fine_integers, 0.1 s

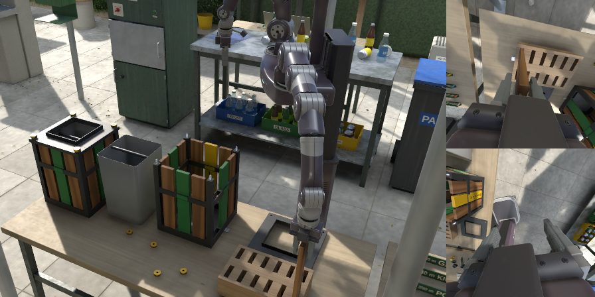R 300 -282 618, 0 0 -100, 0 -100 0, 94. L 52 676 309, 0 -1 -100, 89 -45 0, 37. Base. Camera 348 1718 1323, -2 -86 -51, -100 1 2
30027,-28243,61832,31412,-2,-15,9400,5181,67570,30874,26673,16507,-48,3731,0,0,0

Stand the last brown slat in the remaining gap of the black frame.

30007,-28242,61827,31420,-2,-17,9400,5211,67499,30593,26716,16540,-6,3731,-1,-2,-3
